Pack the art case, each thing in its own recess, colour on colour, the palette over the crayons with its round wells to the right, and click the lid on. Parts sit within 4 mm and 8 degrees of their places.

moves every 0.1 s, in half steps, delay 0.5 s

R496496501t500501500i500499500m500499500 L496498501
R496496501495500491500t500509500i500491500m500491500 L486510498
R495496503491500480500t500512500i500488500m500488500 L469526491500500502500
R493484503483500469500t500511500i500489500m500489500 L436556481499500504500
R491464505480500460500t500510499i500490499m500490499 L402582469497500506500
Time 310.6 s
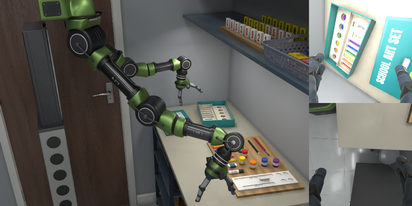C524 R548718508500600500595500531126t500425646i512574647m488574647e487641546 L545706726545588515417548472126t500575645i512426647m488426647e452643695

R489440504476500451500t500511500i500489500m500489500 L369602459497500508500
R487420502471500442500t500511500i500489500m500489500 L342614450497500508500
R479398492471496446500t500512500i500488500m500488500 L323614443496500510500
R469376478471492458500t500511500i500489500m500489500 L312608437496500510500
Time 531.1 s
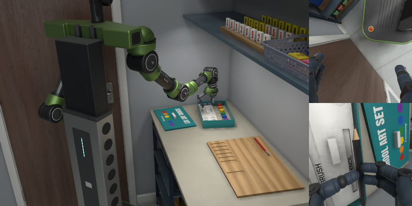C524 R567733751450587500413450500003t500490628i512510631m488510631e522680687 L392772706512598517445521419126t500575645i512426647m488426647e351685643

R499506499
hold
hold
hold
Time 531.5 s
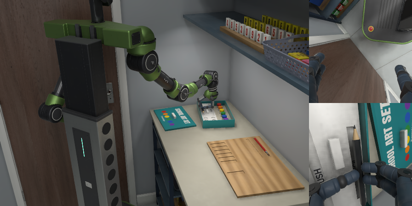C524 R567739751450586501414450500003t500490628i512510631m488510631e522680686 L392772707512598517445521419126t500575645i512426647m488426647e351685643

Rt500501500i500498499m500498499
Rt500500501i500499500m500499500
Rt500498500i500502500m500502500
Rt500497500i500503500m500503500
Rt500497499i500503499
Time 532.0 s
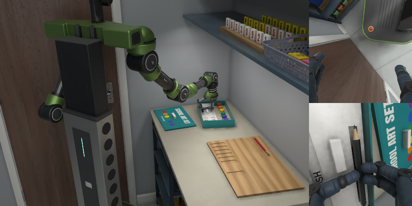C524 R567740751450587502413450500003t500490628i512510631m488510631e522681686 L392772706512598517445521419126t500575645i512426647m488426647e351685643

Rt500498500i500503500m500503500
hold
Ri500502500
R504490499
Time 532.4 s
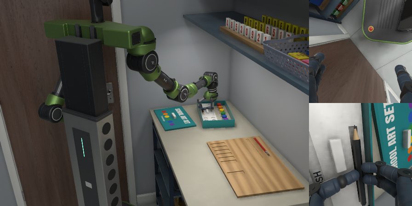C524 R567740751450587502413450500004t500489629i512510631m488510631e522681686 L392772706512598517445521419126t500575645i512426647m488426647e351685643

R511474498
R529456493500494494500
R550440487499484482500t500499501
R575442475503470465500
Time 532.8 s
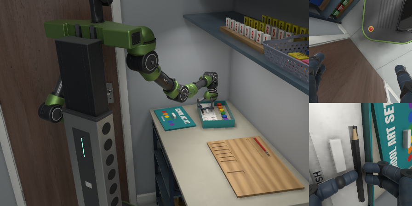C524 R567740751450587502413450500010t500487628i512514631m488514631e522681686 L392772706512598517445521419126t500575645i512426647m488426647e351685643

R598452462505458449500t500498501
R608470452509450442500
R607486451509450442500
R591502457511456449500
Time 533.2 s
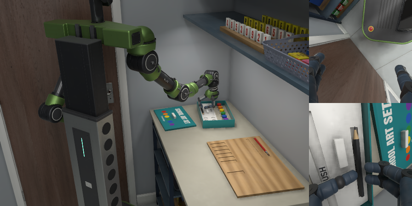C524 R569737751451587501413451498011t500486628i512515631m488514631e523680686 L392772707512598517445521419126t500575645i512426647m488426647e351685643

R566514469510468464500
R541516479508480476500
R520512490
hold
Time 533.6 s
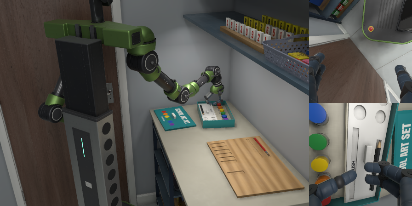C524 R584730746474596496406474478012t500485629i512515631m488514631e523682683 L392772707512598517445521419126t500575645i512426647m488426647e351685643

hold
hold
hold
B498497496
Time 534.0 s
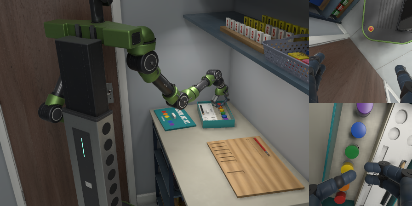C524 R595732741493600498408493461013t500485629i512515631m488514631e521688677 L392772706512598517445521419126t500575645i512426647m488426647e351685643

B490489484
B479477467
R502498490500500500500 B468466452
B461459442
B459457438
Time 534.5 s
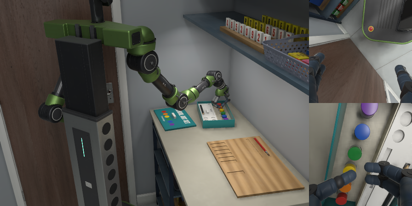C524 R596733741495600499408495460013t500485629i512515631m488514631e520688676 L392772707512598517445521419126t500575645i512426647m488426647e351685643

B461460441
B468466450
R495498511 B477476465
B489489482
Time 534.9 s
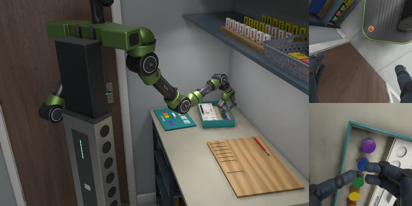C524 R604733717495600498405495468013t500485629i512515631m488514631e524689657 L399773699513598516439521424126t500575645i512426647m488426647e352684638

hold
hold
hold
hold
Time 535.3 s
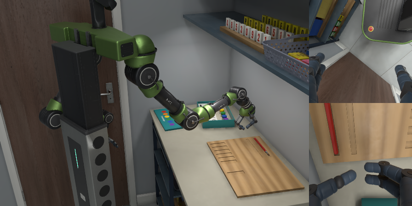C524 R618733660495600500401495484013t500485629i512515631m488514631e529688617 L412772677515598515427521435126t500575645i512426647m488426647e356685627

hold
hold
hold
hold
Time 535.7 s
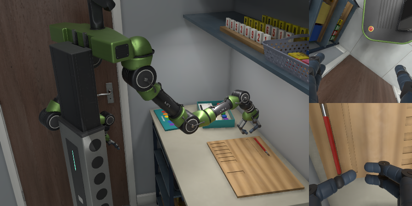C524 R618732652495600499401495487013t500485629i512515631m488514631e528688610 L413772675516598513425521437126t500575645i512426647m488426647e357685625

hold
R515498491
R538498476
R567498459500498500500
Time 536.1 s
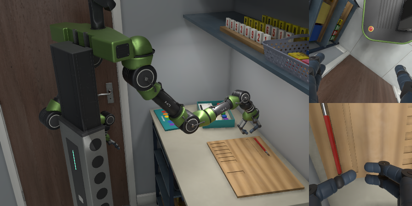C524 R619733652495600500401495487013t500485629i512515631m488514631e528688610 L413772675516598514425521437126t500575645i512426647m488426647e356685625

R587502450
R583510452
R562518463
R535516477
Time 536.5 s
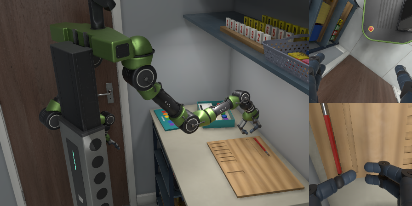C524 R619733652495600499401495487013t500485629i512515631m488514631e529688610 L414772675516598513425521437126t500575645i512426647m488426647e356685625

hold
R505502496
hold
hold
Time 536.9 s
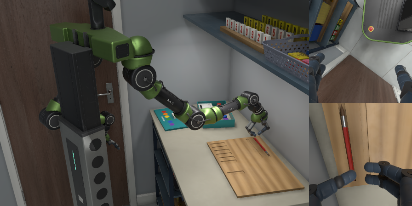C524 R630733646494600499401494486013t500485629i512515631m488514631e537682609 L414772675516598513425521437126t500575645i512426647m488426647e356685625

hold
R498514499m500501500
R499530497
R499550494
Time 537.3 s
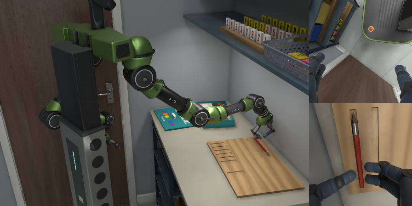C524 R635736643494600499401494486013t500485629i512515631m488514631e540679609 L414772675516598513425521437126t500575645i512426647m488426647e356685625

R500562496
R499560497499498497500
R498552499
R497538501
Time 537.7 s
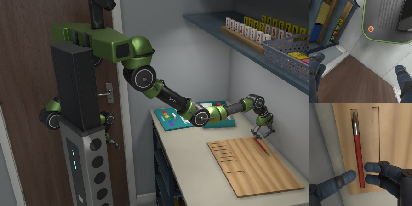C524 R635736643495600499401495486013t500485629i512515631m488514631e540679609 L414772675516598513425521437126t500575645i512426647m488426647e356685625

R496526500500500500500
hold
Rt500499501
R496508500t500498502
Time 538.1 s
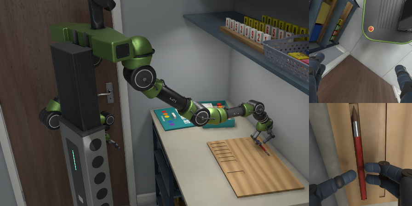C524 R636745642495600499401495486013t500485629i512515631m488515631e541678609 L414772675516598513425521437126t500575645i512426647m488426647e356685625

hold
hold
Rt500497503
Rt500501502i500496500m500495500
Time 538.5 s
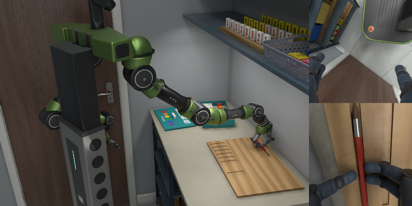C524 R636749642496600499401496485012t500485628i512515631m488515631e542677609 L413772675516598513425521437126t500575645i512426647m488426647e356685625

Rt500503502i500495500
Ri500495500m500494500
Rt500503501i500499500m500499499
Rt500503501m500500499
Rt500504501
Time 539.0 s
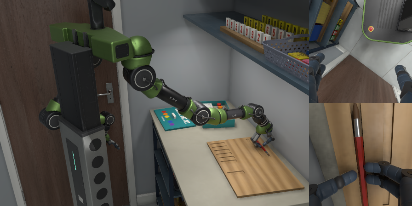C524 R636749642496600499401496486012t500486628i512515631m488515631e542677609 L413772675516598513425521437126t500575645i512426647m488426647e356685625

Rt500499501i500497499m500497499
Rt500500499i500495498m500494498
hold
R495498497m500496498
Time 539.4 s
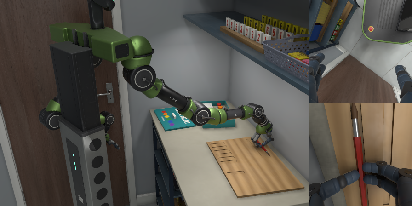C524 R636749643496600499401496485004t500490628i512511631m488512631e542677609 L413772675516598513425521437126t500575645i512426647m488426647e356685625

R497490498t500501500i500497499m500497499
R497480498
R494464501
R488434509500504500500
R475408525500510500500
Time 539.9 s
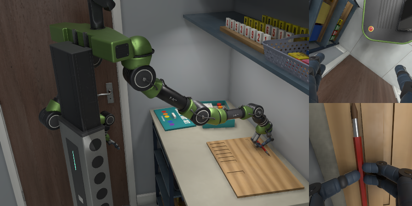C524 R636749642496600499401495485003t500491627i512511631m488511631e542677609 L413772675516598513425521437126t500575645i512426647m488426647e356685625

R451400552501522498500
R427412582501534498500
R406440604499542497500
R396466617498544499500
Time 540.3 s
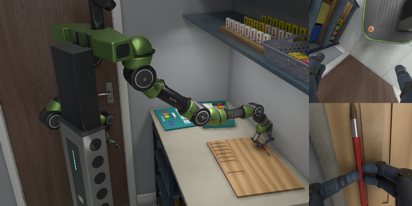C524 R636747642495600499401495486003t500490628i512510631m488510631e541678609 L414772675516598513425521437126t500575645i512426647m488426647e356685625

R397488615498544499500
R406500607500540500500
R426510582501530498500
R449516556500520500500t500503499
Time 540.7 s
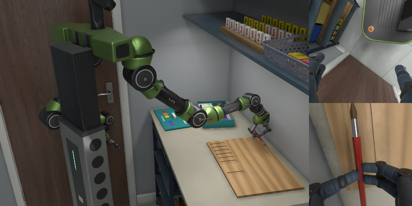C524 R630734648496600500400496494003t500490628i512510631m488510631e537681611 L414772675516598514425521437126t500575645i512426647m488426647e356685625

R470514531500512500500
hold
hold
R497500501
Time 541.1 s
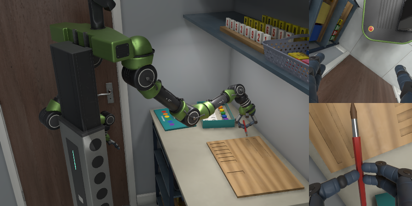C524 R615730666496600500401496517003t500490628i512510631m488510631e529683620 L413772675516598513425521437126t500575645i512426647m488426647e356685625

hold
hold
B503503504
B510512518
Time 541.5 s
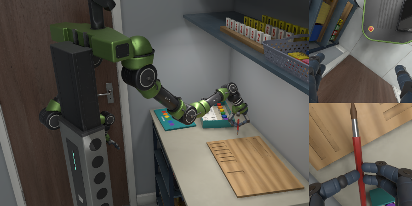C524 R609733673497600501403497526003t500490628i512510631m488510631e526683623 L413772675516598513425521437126t500575645i512426647m488426647e356685625

B520525536
B529537552
B534544562
B535545564
B531541558
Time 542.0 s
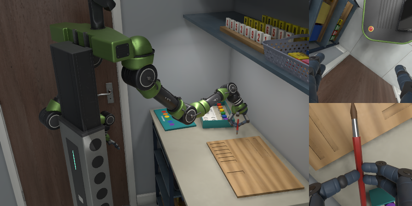C524 R609733674497600501403497526003t500490628i512510631m488510631e526683624 L413772675516598514425521437126t500575645i512426647m488426647e356685626

B525532545
B514519528
hold
Ri500496498m500497499
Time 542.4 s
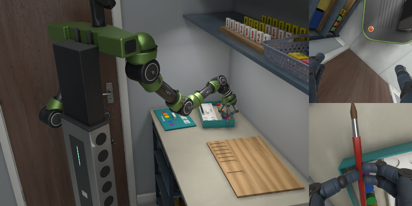C524 R598733714496600501401496513003t500490628i512510631m488510631e523683654 L404772689514598516434521428126t500575645i512426647m488426647e355685632

hold
hold
hold
hold
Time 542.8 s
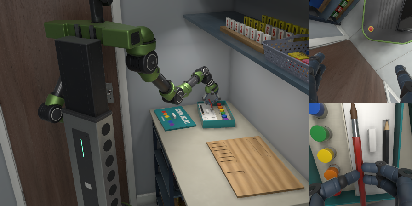C524 R581733756497600499400497499003t500490628i512510631m488510631e515684684 L392773705512598517445521419126t500575645i512426647m488426647e351684641

hold
hold
hold
hold
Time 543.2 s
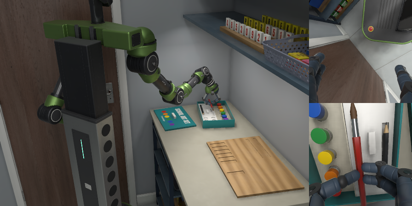C524 R582733753496600500400496499003t500490628i512510631m488510631e515683684 L393772702512598518445521420126t500575645i512426647m488426647e351685640

hold
hold
hold
hold
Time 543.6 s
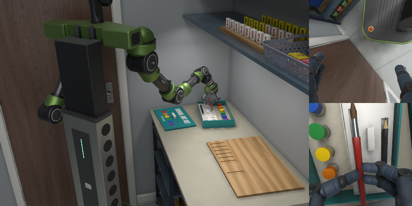C524 R581733755497600500400497499003t500490628i512510631m488510631e515683684 L393772704512598517445521419126t500575645i512426647m488426647e351685640

R501516499503500500500
R503534497
R503544497
R501544499503500500500
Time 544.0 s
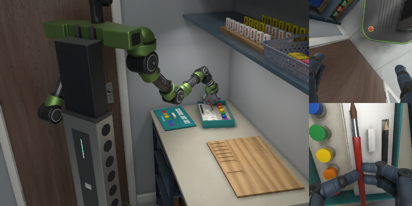C524 R581733754497600500400497499003t500490628i512510631m488510631e515683684 L393772703512598517445521419126t500575645i512426647m488426647e351685640

R501534499
R499526499
R499516499
hold
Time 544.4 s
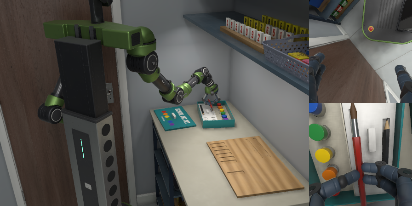C524 R582735754496600500400496499003t500490628i512510631m488510631e515683684 L393772703512598517445521419126t500575645i512426647m488426647e351685640

hold
hold
Ri500497498m500498499
Rt500501500i500499500m500499500
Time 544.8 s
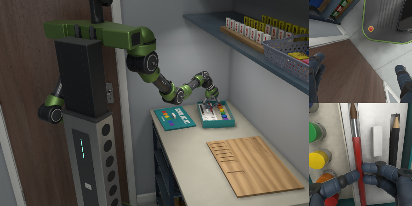C524 R582741754496600501400496499003t500490628i512510631m488510631e515684683 L393772703512598517445521419126t500575645i512426647m488426647e351685640

Rt500499500i500501500m500501500
Rt500498500i500502500m500502500
Rt500496500i500504500m500504500
hold
Rt500496500
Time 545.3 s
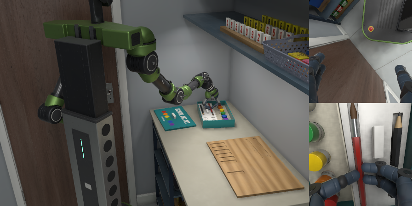C524 R582742754496600502400496499003t500490628i512510631m488510631e515684683 L393772703512598517445521419126t500575645i512426647m488426647e351685640

hold
R499496499t500498501
R499484499t500498501
R499464499
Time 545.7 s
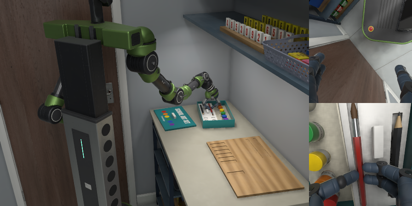C524 R582742754496600502400496499007t500488628i512512631m488512631e515684683 L393772703512598517445521419126t500575645i512426647m488426647e351685640

R494436497t500500501m500501500
R485416495499500499500
R462418492497500497500
R442434488499500496500m500500499
R438458487499500496500
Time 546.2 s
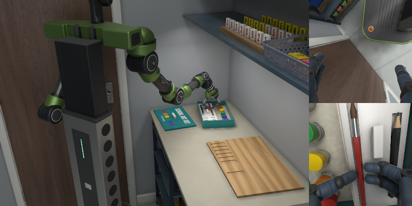C524 R582742754496600502400496499012t500485628i512514631m488514631e515684683 L393772703512598517445521419126t500575645i512426647m488426647e351685640

R444478490t500499500
R462490492
hold
hold
